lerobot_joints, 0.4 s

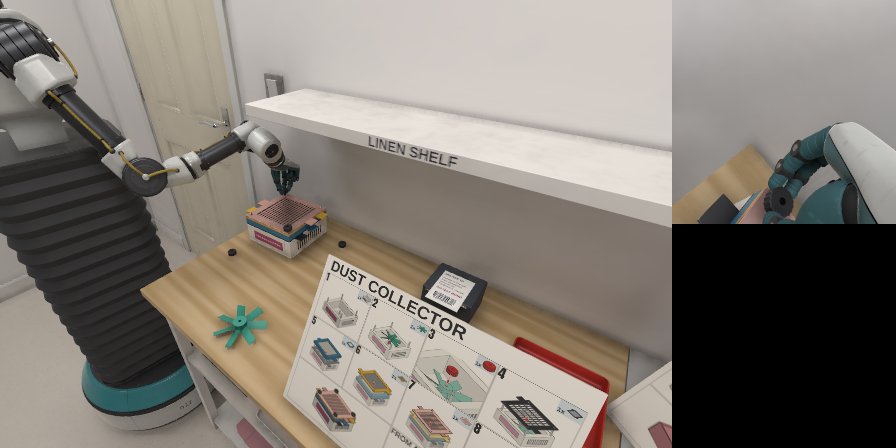R joints 18 24 87 42 -72 -30, 518 -337 120, 0 0 -100, 88 48 0, 17, tips 15 32 123, 24 63 125, 7 65 124, -10 42 57, -22 42 51. Torso joints 452. Base. Camera -13 -1216 647, 55 63 -55, 75 -66 -1
{"j1.pos": 17.7, "j2.pos": 24.4, "j3.pos": 86.7, "j4.pos": 42.1, "j5.pos": -72.5, "j6.pos": -30.3, "grip.pos": 17, "thumb_x.pos": 15.3, "thumb_y.pos": 32.4, "thumb_z.pos": 123.2, "index_x.pos": 23.8, "index_y.pos": 63.5, "index_z.pos": 124.7, "middle_x.pos": 6.5, "middle_y.pos": 64.6, "middle_z.pos": 124.5, "ring_x.pos": -10.2, "ring_y.pos": 41.8, "ring_z.pos": 56.7, "little_x.pos": -21.7, "little_y.pos": 41.5, "little_z.pos": 51.4, "t1.pos": 451.6, "forward.pos": 0.0, "left.pos": 0.0, "turn_left.pos": 0.0}

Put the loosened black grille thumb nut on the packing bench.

{"j1.pos": 13.1, "j2.pos": 30.8, "j3.pos": 94.1, "j4.pos": 46.9, "j5.pos": -73.1, "j6.pos": -25.5, "grip.pos": 2, "thumb_x.pos": 17.5, "thumb_y.pos": 52.6, "thumb_z.pos": 115.3, "index_x.pos": 21.9, "index_y.pos": 52.7, "index_z.pos": 121.1, "middle_x.pos": 6.1, "middle_y.pos": 53.5, "middle_z.pos": 120.0, "ring_x.pos": -10.6, "ring_y.pos": 41.6, "ring_z.pos": 56.9, "little_x.pos": -21.0, "little_y.pos": 40.7, "little_z.pos": 51.9, "t1.pos": 451.6, "forward.pos": 0.0, "left.pos": 0.0, "turn_left.pos": 0.0}
